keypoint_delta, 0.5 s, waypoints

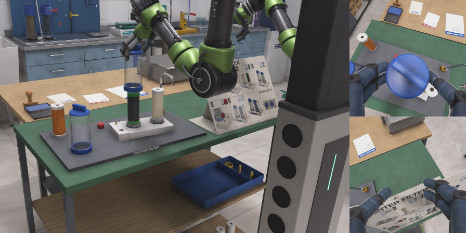R 256 238 1559, -19 82 54, 95 0 33, 55, tips 0 -37 145, 12 35 146, -12 35 146. L -137 273 1300, -43 83 36, 65 0 76, 61, tips 0 39 145, 12 -38 146, -12 -39 146. Base. Camera 605, 2 37 93, 100 -4 0

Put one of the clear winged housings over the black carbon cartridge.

R500500500496500498504500501t500499500i500500500m500500500 L500578502491502485510500508t500489498i500508499m500509499 B500500500
